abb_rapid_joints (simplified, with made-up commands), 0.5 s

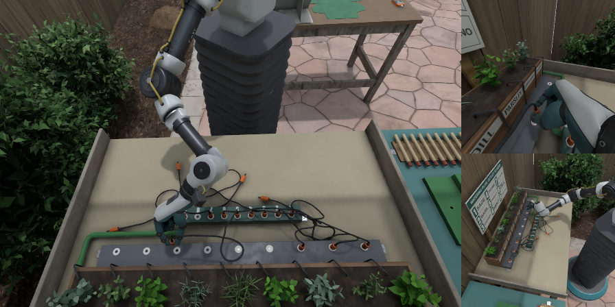R joints -8 53 78 -1 -81 150, 304 -732 106, 38 -48 -79, -71 -70 8, 3, tips 15 33 125, 16 58 126, 7 45 65, -10 42 58, -22 41 52. Torso joints 455. Base. Camera 553 -738 758, -39 41 -83, 76 64 -4
MoveAbsJ [-8.5,52.8,78.3,-0.8,-80.6,150.2], v10, fine, tool0;
g_MoveTo 3.3;
Set_thumb [14.9,33.2,124.6];
Set_index [15.8,58.0,125.6];
Set_middle [6.7,44.8,65.1];
Set_ring [-10.2,42.0,57.7];
Set_little [-21.9,40.9,52.2];
Set_torso [454.8];
Set_base [0.0,0.0,0.0];

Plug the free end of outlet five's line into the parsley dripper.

MoveAbsJ [-6.9,48.6,73.6,-4.4,-75.7,157.7], v60, fine, tool0;
g_MoveTo 0.3;
Set_thumb [16.0,41.7,122.5];
Set_index [16.7,50.0,123.4];
Set_middle [6.7,44.8,65.0];
Set_ring [-10.3,42.2,57.5];
Set_little [-21.3,40.9,53.0];
